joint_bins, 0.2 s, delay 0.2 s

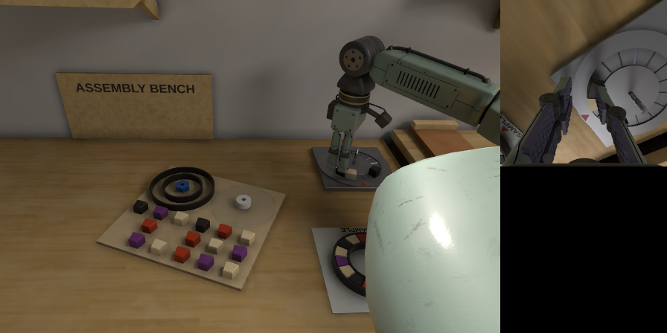R joints 46 107 -84 89 108 -96 -12, 764 3 65, 0 0 -100, 83 -55 0, 29. Torso joints 611. Base. Camera 44 261 543, 82 -5 -57, -4 -100 3

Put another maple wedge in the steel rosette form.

126 124 138 148 129 124 81 62 128 128 128 128
